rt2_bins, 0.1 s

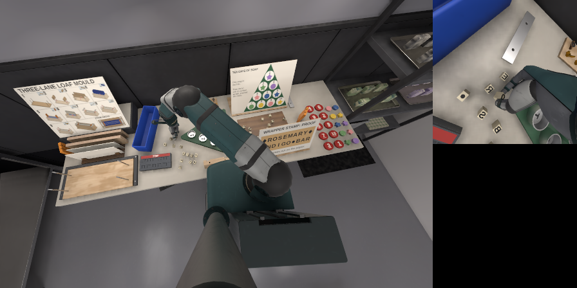R 407 421 23, -62 1 -78, 78 -7 -62, 5, tips 15 34 124, 16 62 125, 7 44 63. Base. Head -3 68. Camera -3 171 893, 37 -2 -93, -5 -100 0

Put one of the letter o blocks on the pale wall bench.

0 128 128 128 128 128 128 249 127 124 129 127 131 129 128 128 128 128 128 128 128 128
